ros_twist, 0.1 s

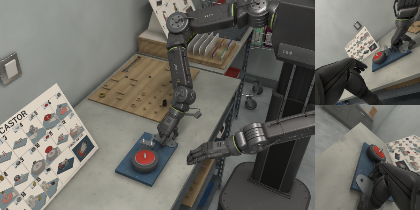R 478 -363 14, 0 0 -100, 97 -24 0, 28, tips 13 11 91, 14 65 91, 5 38 53, -9 36 47, -18 35 43. L 588 -168 117, 12 -27 -96, -41 87 -29, 81, tips 13 10 103, 18 -89 104, 3 -90 105, -11 -90 102, -24 -88 86. Base. Camera 1316 100 938, -68 -41 -61, -52 85 0

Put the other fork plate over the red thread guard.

right_twist: {linear: {x: 0.000, y: 0.000, z: 0.000}, angular: {x: 0.00, y: 0.00, z: 0.00}}
right_gripper: {position: 0.036}
right_thumb: {thumb_x: 0.000, thumb_y: 0.000, thumb_z: 0.000}
right_index: {index_x: -0.005, index_y: 0.022, index_z: 0.011}
right_middle: {middle_x: 0.000, middle_y: -0.010, middle_z: 0.022}
right_ring: {ring_x: 0.000, ring_y: -0.001, ring_z: 0.021}
right_little: {little_x: 0.005, little_y: -0.010, little_z: 0.016}
left_twist: {linear: {x: 0.000, y: 0.000, z: 0.000}, angular: {x: 0.00, y: 0.00, z: 0.00}}
left_gripper: {position: 0.081}
left_thumb: {thumb_x: 0.000, thumb_y: 0.000, thumb_z: 0.000}
left_index: {index_x: 0.000, index_y: 0.000, index_z: 0.000}
left_middle: {middle_x: 0.000, middle_y: 0.000, middle_z: 0.000}
left_ring: {ring_x: 0.000, ring_y: 0.000, ring_z: 0.000}
left_little: {little_x: 0.000, little_y: 0.000, little_z: 0.000}
cmd_vel: {linear: {x: 0.000, y: 0.000}, angular: {z: 0.00}}
